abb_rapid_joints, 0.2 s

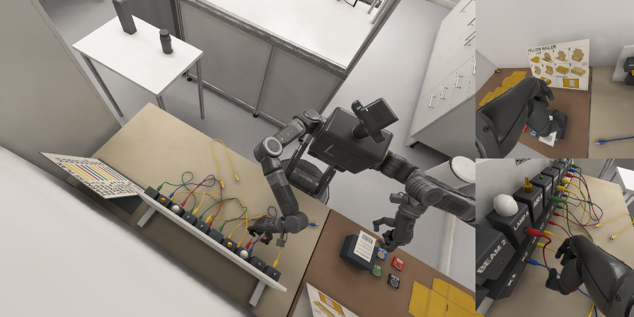R joints 116 19 -105 75 -108 96 -26, 661 -158 91, 43 13 -89, -1 -99 -15, 13, tips 17 28 106, 17 67 108, 6 44 74, -10 41 65, -22 39 59. L joints 147 44 -92 108 -88 100 -79, 471 178 321, 16 -23 -96, -82 -58 0, 12, tips 17 -28 107, 17 -66 108, 6 -43 74, -10 -40 66, -21 -39 59. Torso joints 172. Base. Camera 848 -255 1105, -42 -16 -89, -51 85 9
T_ROB_R: MoveAbsJ [115.6,18.7,-105.3,75.0,-107.8,96.4,-25.5], vmax, fine, tool0;
T_ROB_R: g_MoveTo 12.8;
T_ROB_R: Set_thumb [17.2,27.8,106.4];
T_ROB_R: Set_index [17.2,67.4,107.8];
T_ROB_R: Set_middle [6.4,43.7,74.0];
T_ROB_R: Set_ring [-9.7,40.6,65.4];
T_ROB_R: Set_little [-21.6,39.3,59.5];
T_ROB_L: MoveAbsJ [147.0,43.9,-92.0,108.1,-87.9,100.1,-79.0], vmax, fine, tool0;
T_ROB_L: g_MoveTo 11.8;
T_ROB_L: Set_thumb [17.1,-28.0,106.6];
T_ROB_L: Set_index [17.3,-66.3,107.6];
T_ROB_L: Set_middle [6.5,-43.2,73.7];
T_ROB_L: Set_ring [-9.9,-40.3,65.7];
T_ROB_L: Set_little [-21.1,-39.4,59.3];
Set_torso [172.3];
Set_base [0.0,0.0,0.0];

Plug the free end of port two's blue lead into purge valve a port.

T_ROB_R: MoveAbsJ [120.1,23.4,-103.1,87.6,-104.2,102.5,-19.9], vmax, fine, tool0;
T_ROB_R: g_MoveTo 12.1;
T_ROB_R: Set_thumb [17.5,27.9,106.6];
T_ROB_R: Set_index [17.2,66.8,107.8];
T_ROB_R: Set_middle [6.4,43.7,74.1];
T_ROB_R: Set_ring [-9.7,40.6,65.5];
T_ROB_R: Set_little [-21.8,39.5,59.1];
T_ROB_L: MoveAbsJ [147.0,43.9,-92.1,108.0,-88.0,100.1,-79.0], vmax, fine, tool0;
T_ROB_L: g_MoveTo 12.4;
T_ROB_L: Set_thumb [17.1,-27.9,106.6];
T_ROB_L: Set_index [17.0,-66.2,108.0];
T_ROB_L: Set_middle [6.5,-44.1,73.2];
T_ROB_L: Set_ring [-10.0,-39.6,65.1];
T_ROB_L: Set_little [-21.5,-39.3,58.5];
Set_base [0.1,0.0,0.0];
